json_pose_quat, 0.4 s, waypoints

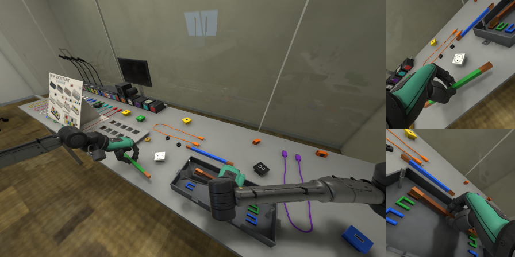R 417 -73 827, 14 -6 -99, 90 -40 16, 3, tips 15 39 122, 24 58 125, 5 57 124, -10 42 59, -21 41 54. L 480 304 850, 0 -1 -100, -83 55 0, 3, tips 15 -38 123, 23 -56 125, 6 -56 124, -10 -43 56, -22 -42 51. Base. Head 5 29. Camera 160 9 1280, 79 8 -61, 9 -100 -1
{"right": {"position": [0.417, -0.073, 0.827], "rotation": [0.065, 0.834, 0.546, 0.043], "gripper": 0.003, "thumb": [0.015, 0.039, 0.122], "index": [0.024, 0.058, 0.125], "middle": [0.005, 0.057, 0.124], "ring": [-0.010, 0.042, 0.059], "little": [-0.021, 0.041, 0.054]}, "left": {"position": [0.480, 0.304, 0.850], "rotation": [0.003, 0.474, -0.881, 0.003], "gripper": 0.003, "thumb": [0.015, -0.038, 0.123], "index": [0.023, -0.056, 0.125], "middle": [0.006, -0.056, 0.124], "ring": [-0.010, -0.043, 0.056], "little": [-0.022, -0.042, 0.051]}, "base": [0.000, 0.000, 0.000], "head": [0.095, 0.500]}

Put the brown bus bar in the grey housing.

{"right": {"position": [0.417, -0.073, 0.828], "gripper": 0.000, "thumb": [0.024, 0.087, 0.085], "index": [0.018, 0.029, 0.108], "middle": [0.004, 0.030, 0.107], "ring": [-0.010, 0.042, 0.057], "little": [-0.022, 0.042, 0.051]}, "left": {"position": [0.479, 0.304, 0.851], "gripper": 0.000, "thumb": [0.024, -0.088, 0.086], "index": [0.016, -0.024, 0.105], "middle": [0.005, -0.027, 0.104], "ring": [-0.010, -0.042, 0.056], "little": [-0.021, -0.042, 0.051]}}
